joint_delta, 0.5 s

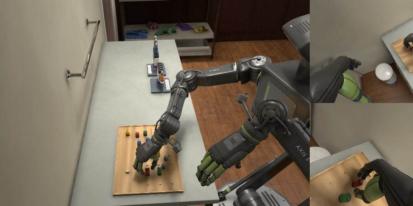R joints 75 25 -85 84 45 -65 58, 596 -63 46, 1 -1 -100, 99 15 1, 31, tips 15 24 124, 23 70 126, 6 70 126, -10 40 67, -22 39 60. L joints 99 54 -61 114 77 -102 55, 456 225 335, 0 0 -100, -100 0 0, 96, tips 15 12 123, 21 -106 124, 4 -106 125, -13 -107 122, -28 -104 102. Torso joints 340. Base. Camera 758 646 949, -21 -76 -61, -96 28 -1

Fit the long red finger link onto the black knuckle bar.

R500500500499500500499483t500508500i500490500m500490500r500500500l501500499 B500500500
